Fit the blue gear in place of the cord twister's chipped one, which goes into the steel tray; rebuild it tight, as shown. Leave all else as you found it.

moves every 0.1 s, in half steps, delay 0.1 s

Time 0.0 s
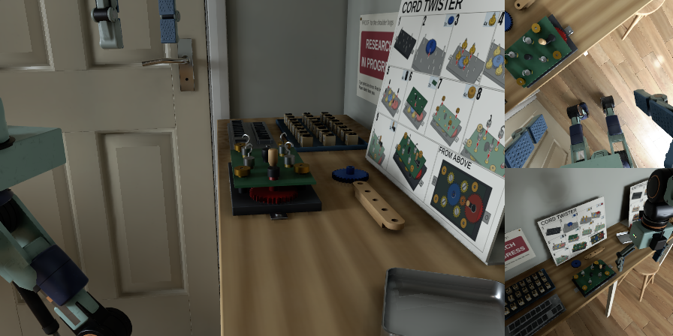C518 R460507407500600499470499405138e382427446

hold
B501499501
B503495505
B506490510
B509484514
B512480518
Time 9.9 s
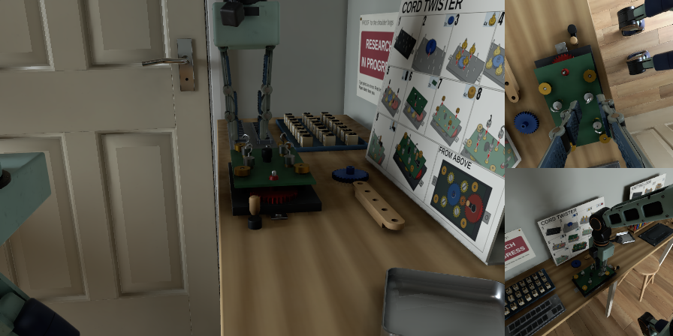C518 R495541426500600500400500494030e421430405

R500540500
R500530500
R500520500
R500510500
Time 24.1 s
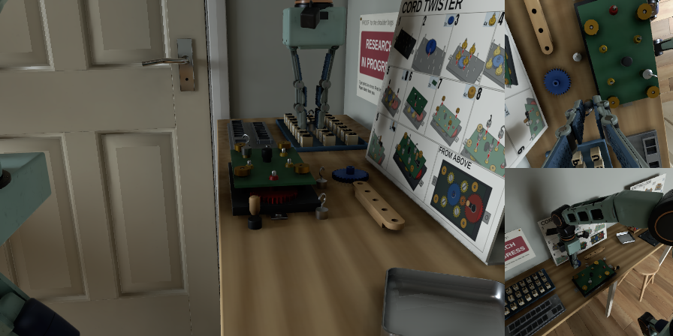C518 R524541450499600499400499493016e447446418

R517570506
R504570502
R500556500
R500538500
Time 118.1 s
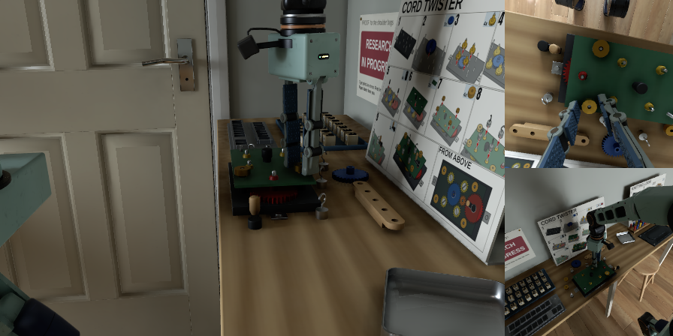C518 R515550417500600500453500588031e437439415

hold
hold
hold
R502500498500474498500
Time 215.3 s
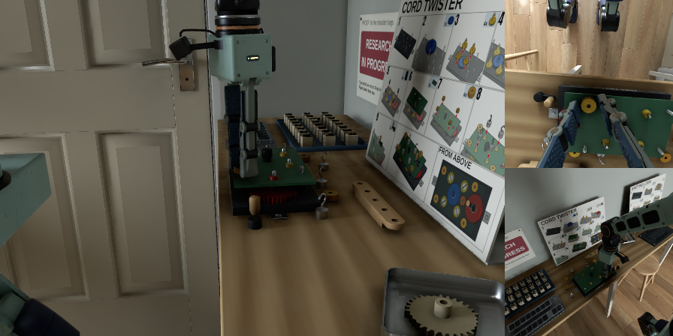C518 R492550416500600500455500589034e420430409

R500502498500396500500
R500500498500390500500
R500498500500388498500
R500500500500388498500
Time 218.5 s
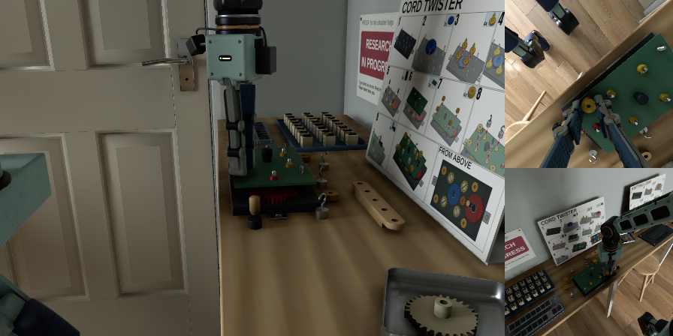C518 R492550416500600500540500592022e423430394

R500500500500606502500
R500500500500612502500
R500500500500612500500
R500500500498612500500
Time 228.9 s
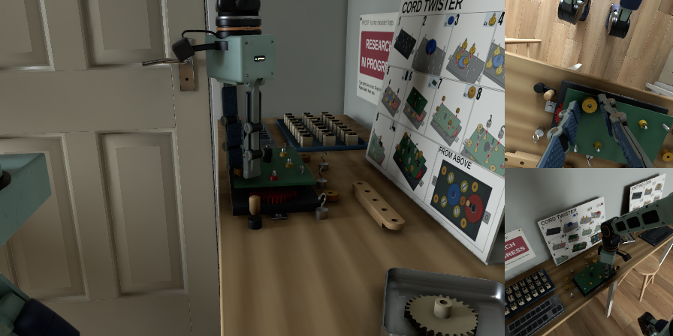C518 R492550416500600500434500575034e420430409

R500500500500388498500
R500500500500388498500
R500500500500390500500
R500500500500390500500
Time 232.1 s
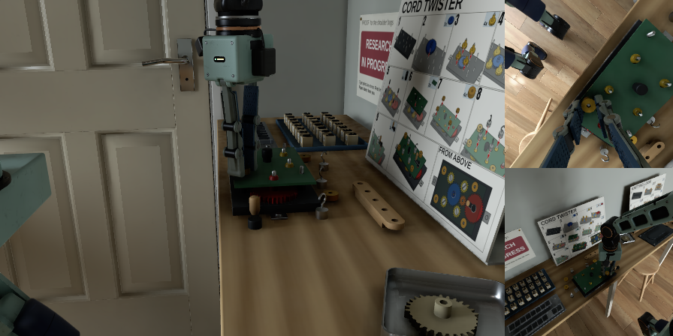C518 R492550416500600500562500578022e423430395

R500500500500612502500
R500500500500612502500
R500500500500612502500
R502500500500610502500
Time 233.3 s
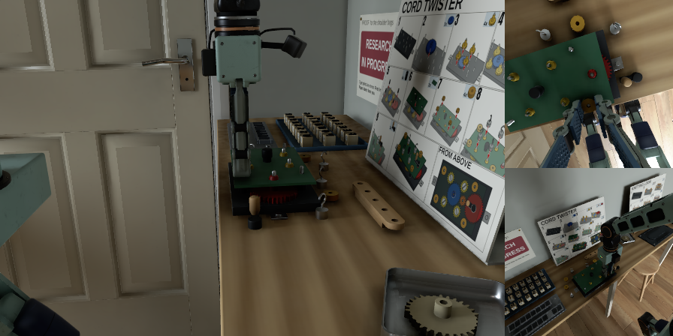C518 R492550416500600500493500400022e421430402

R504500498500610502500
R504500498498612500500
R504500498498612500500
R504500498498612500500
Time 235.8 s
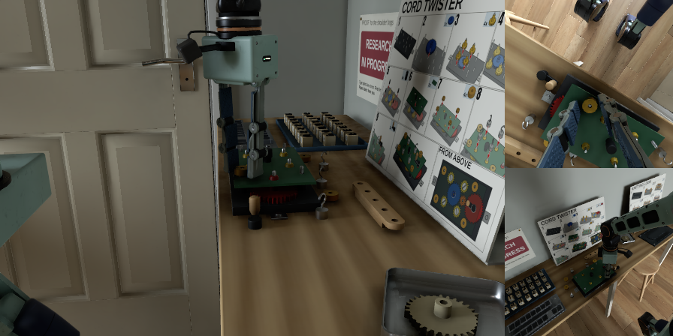C518 R492550416500600500417500555034e420430408

R500500500500398500500
R500500500500396500500
R500500500500398500500
R500500500500396500500
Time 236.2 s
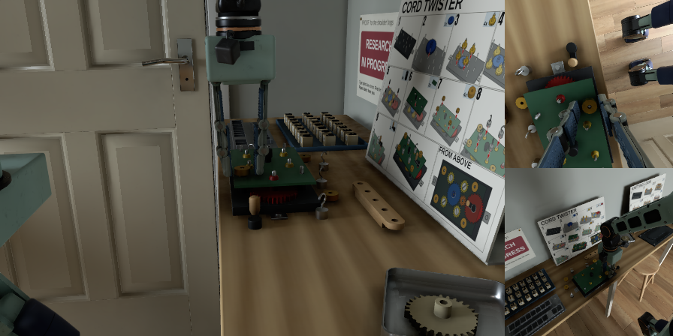C518 R492550416500600500402500480034e421430406

R500500500500396500500
R500500500502396500500
R500500500502396500500
R500500500500398498500
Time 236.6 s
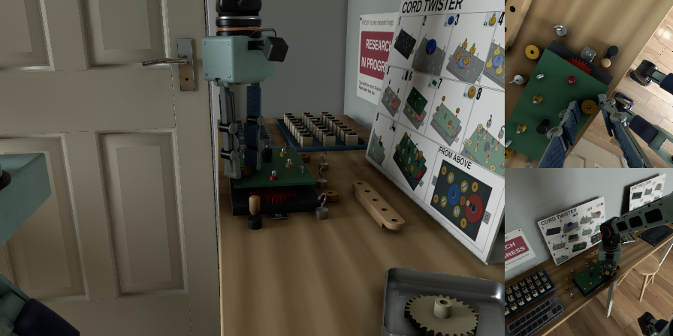C518 R492550416500600500446500416034e421430404

R500500500500396498500
R500500500500398500500
R500500500500398500500
R500500500500396500500
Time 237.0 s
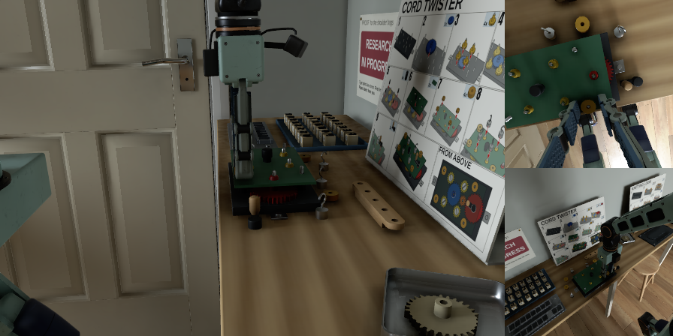C518 R492550416500600500520500402034e421430402

R500500500500398500500
R500500500500398500500
R500500500500414500500
R500500500500452500500
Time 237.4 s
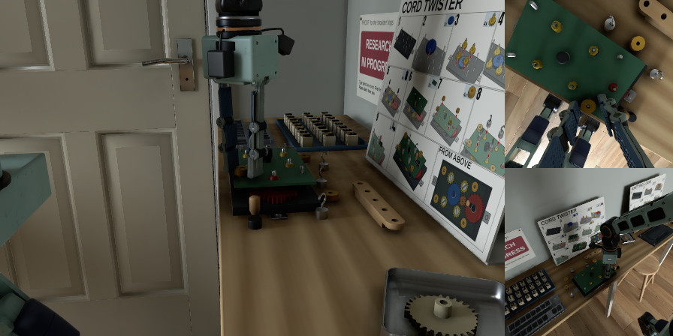C518 R492550416500600500584500445034e422430400

hold
hold
R500500500500502500479
hold
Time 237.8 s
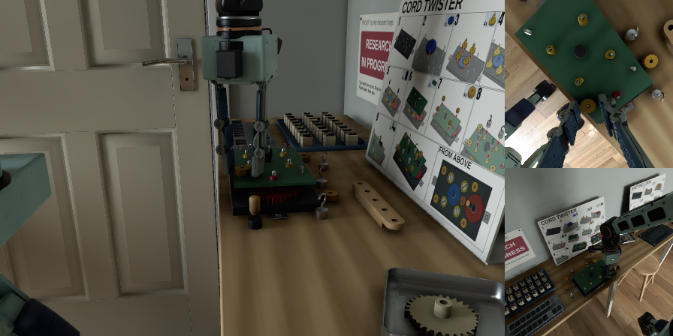C518 R492550416500600500593500464034e422430399

hold
hold
hold
hold
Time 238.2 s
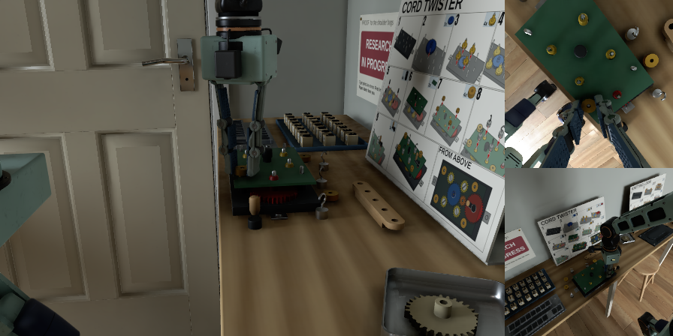C518 R492550416499600500593500464022e422430399

R502500500500516498500
R502500500500558500500
R502500500500594500500
R502500500500608500500
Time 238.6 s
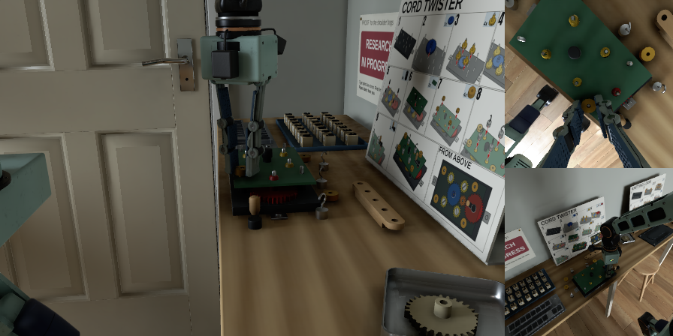C518 R492550416500600500579500438022e422430400

R502500500500610500500
R502500500500610500500
R502500500500608500500
R504500498500610500500
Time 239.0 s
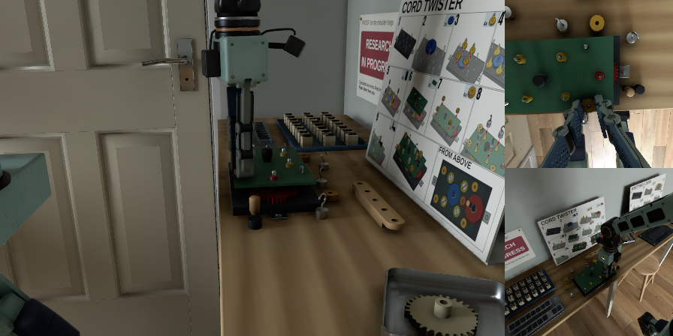C518 R492550416500600500519500402022e421430402

R504500498500608502500
R504500498500610502500
R502500498498598500500
R502500498498568500500
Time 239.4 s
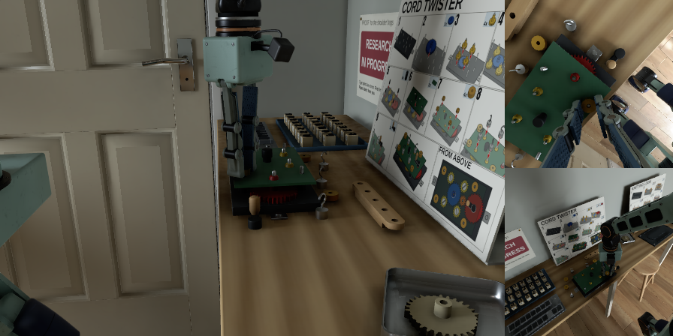C518 R492550416499600501440500420022e421430404

R502500498498546500500
R502500498498538500500
R502500498500536500500
R502500498500536500500
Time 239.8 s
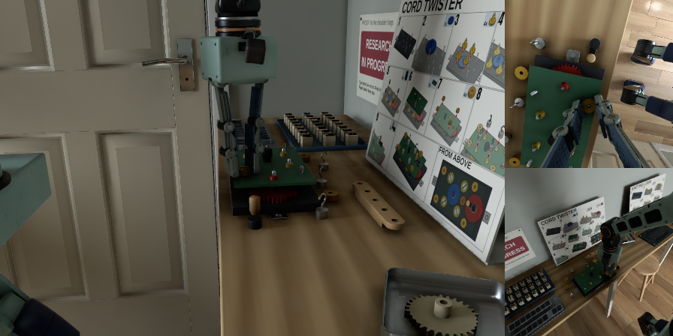C518 R492550416500600500413500451022e421430405

R502500498498534500500
R502500498498536500500
R502500498500536500500
R502500498500536500500
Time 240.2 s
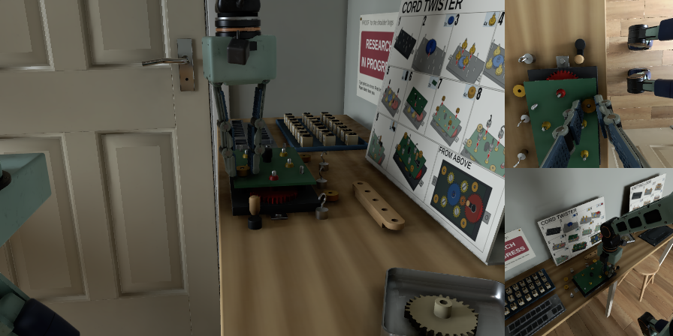C518 R492550416500600500403500475022e421430406

R502500498500536500500
R502500498500536500500
R502500498500536500500
R502500498500536500500
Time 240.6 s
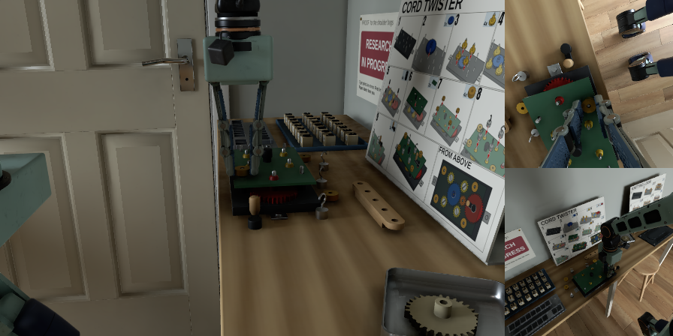C518 R492550416500600500400500502022e421430406

R502500498500534500500
R502500498500534500500
R502500498500536500500
R502500498500536502500
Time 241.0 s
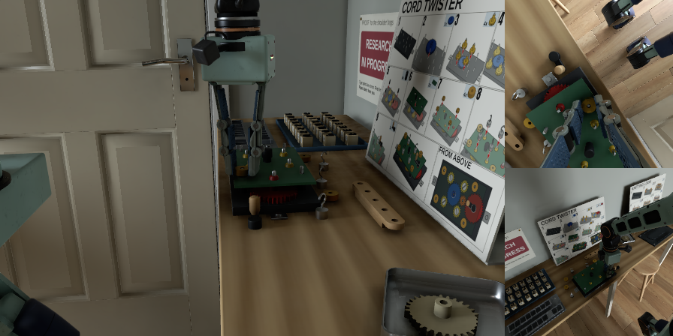C518 R492550416500600500404500527022e420430407

R502500498500536502500
R502500498500538500500
R502500498498534500500
R502500498498524500500
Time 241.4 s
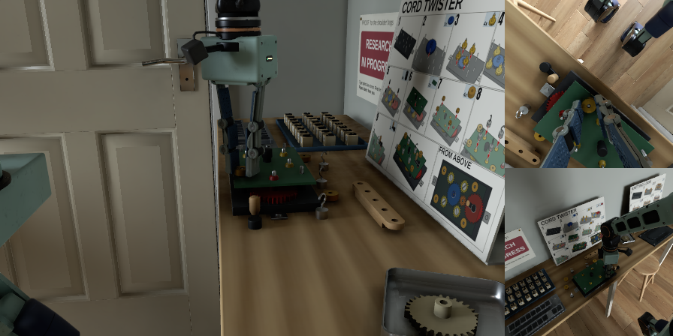C518 R492551416500600500414500552022e420430408

R500500500500492500500
hold
hold
hold
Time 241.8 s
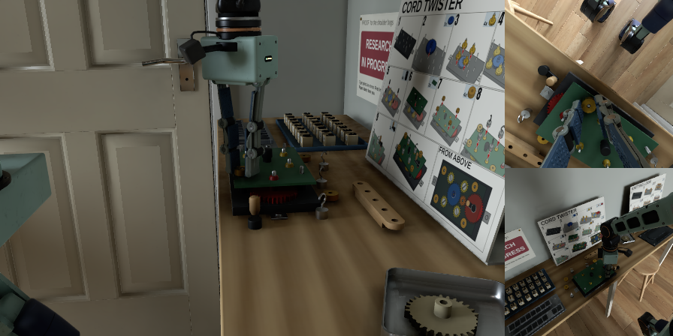C518 R492551416500600500416500554022e421430408

hold
R500500500500498500512
hold
hold
hold
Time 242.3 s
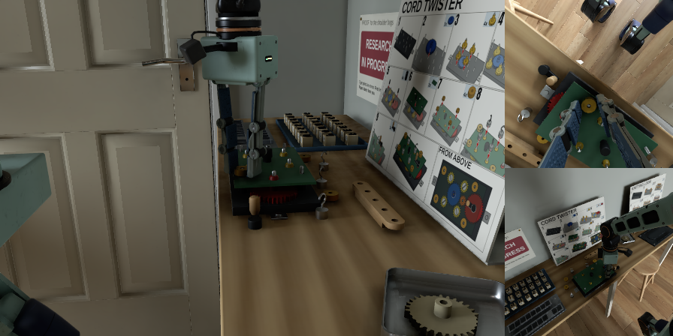C518 R492551416500600500416500554034e421430408

R500492500500496500500
R500472502500486500500
R505460510502472500500
R515466525502454500500
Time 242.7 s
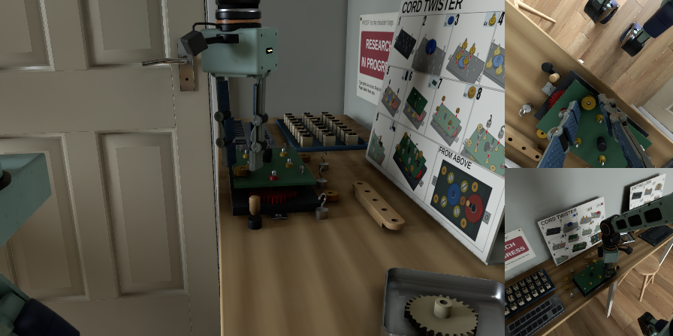C518 R492546416500600500412500547034e419430407

R526482542500440500500
R538492562500422500500
R548500580500410500500
R553502585500406498500
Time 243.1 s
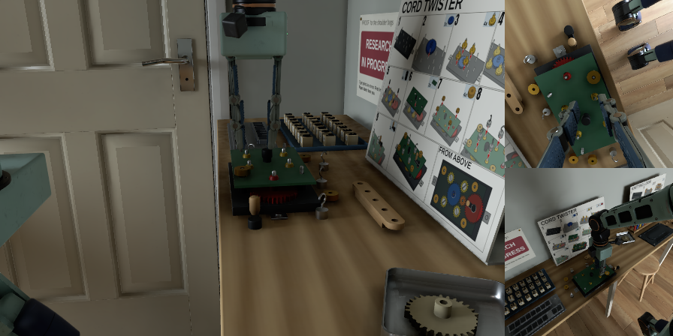C518 R499543427499600500400499497034e422431409

R551502585500404498500
R551500587502404500500
R553500587502404500500
R553500587502404498500
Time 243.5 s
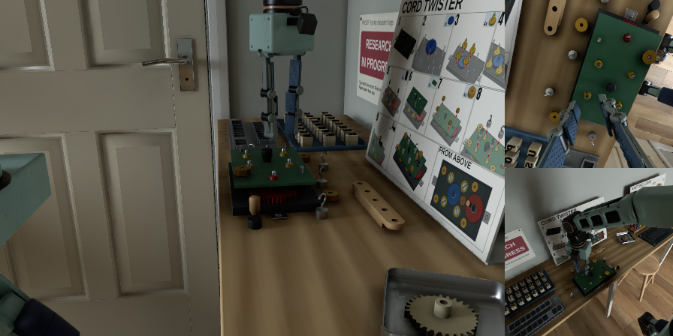C518 R511543446499600499427499432034e435438415

R548502582502408498500
R541506566502420500500
R531514549502432500500
R517526528502446498500
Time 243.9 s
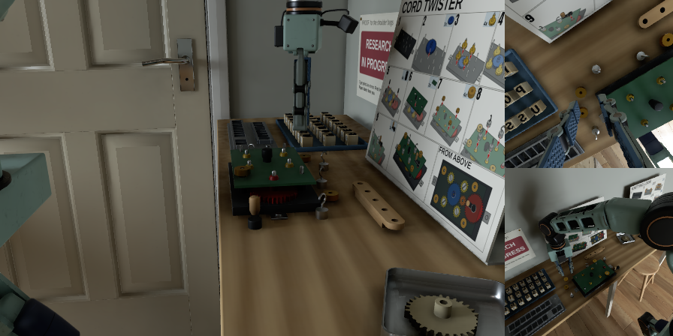C518 R521544463499600499484499401034e447448421

R507528513502460498500
R502516504502480500500
R500504500
hold
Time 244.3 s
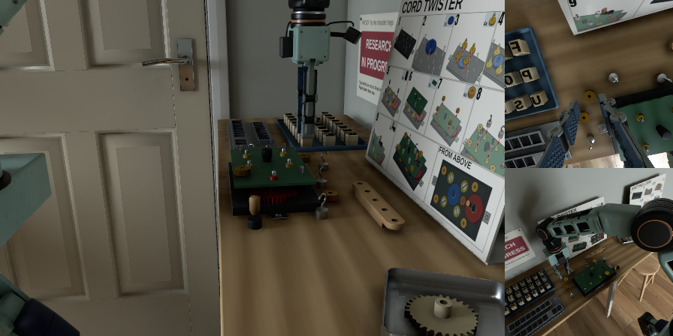C518 R522548465499600500508500400034e451452422

hold
R500516500
R498534500
R498546498
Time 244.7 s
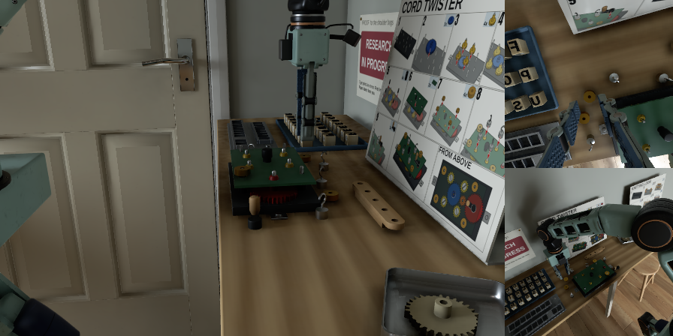C518 R522550465499600500508500400034e451452422

R498546498500500498500
R498538500
R498524502
R500514500
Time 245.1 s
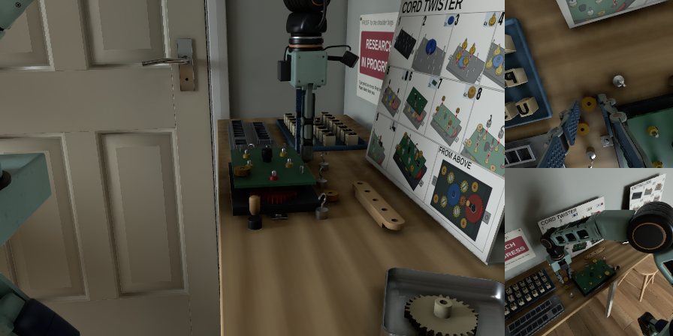C518 R522559465500600500508500400034e453454423

R500506500500500500466
R500502500
hold
hold
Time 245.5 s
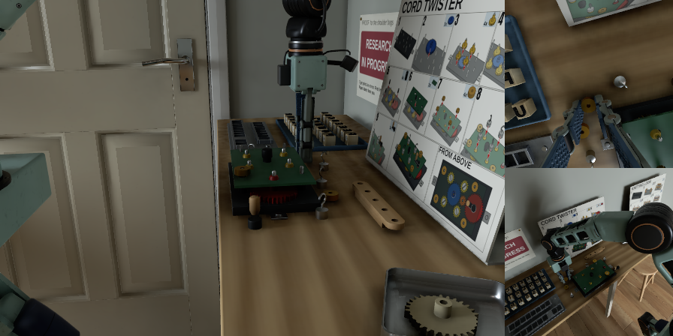C518 R522561465500600500508500400022e453454424

hold
hold
R500496500
R500474500
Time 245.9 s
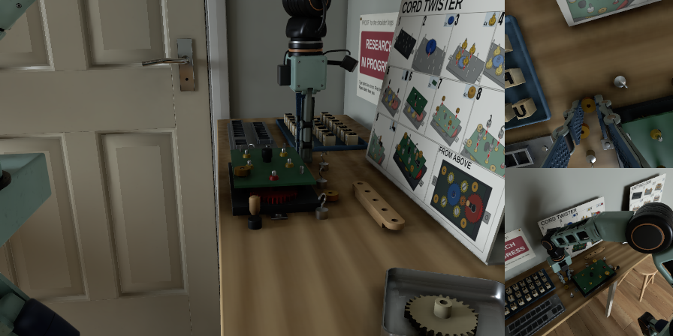C518 R522561465500600500508500400022e453454424

R500448500500496500500
R500442500500470500500
R498450498500442500500
R498464496500418500500
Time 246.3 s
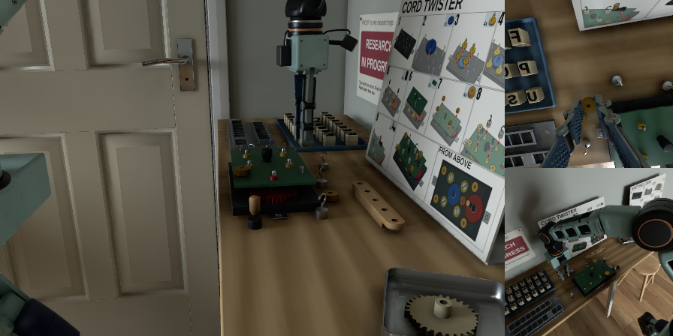C518 R522551465500600500524500403022e451452422

R495472494500400500500
R493480491500394500500
R489484489500392500500
R487486487500394500500
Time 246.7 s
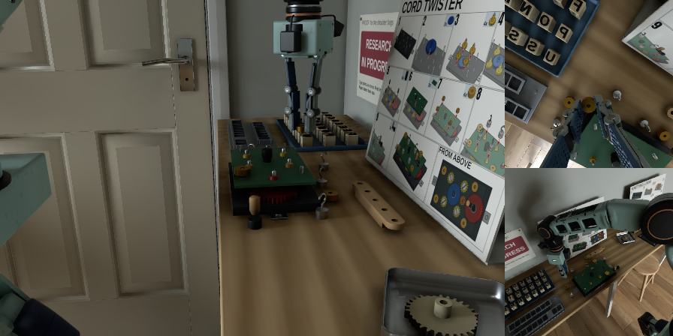C518 R520545464500600500584499445022e451450417

R486490483500394500500
R484494482500394502500
R480498478500394502500
R478498478502396500500
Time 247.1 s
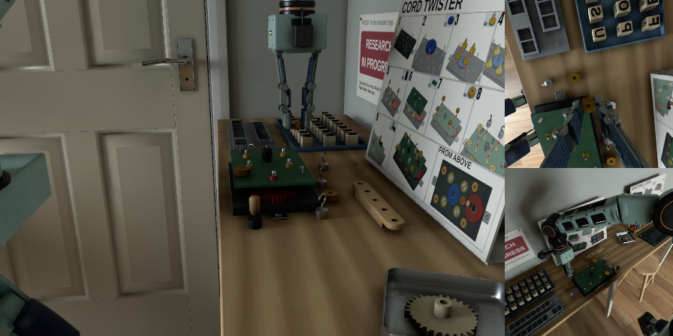C518 R517543460500600500597500523022e451448410

R477498476502392500500
R480502478500394500500e500496458
R482506480500394500500
R486512485500394502500
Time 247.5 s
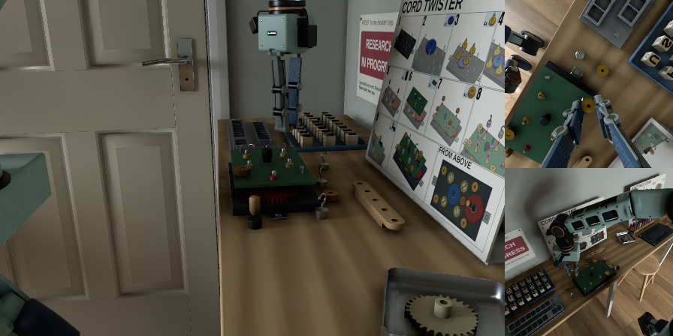C518 R512543455501600500550500586022e449445401

R491516493500404502500
R496514496500438500500
hold
R500498500502498500500
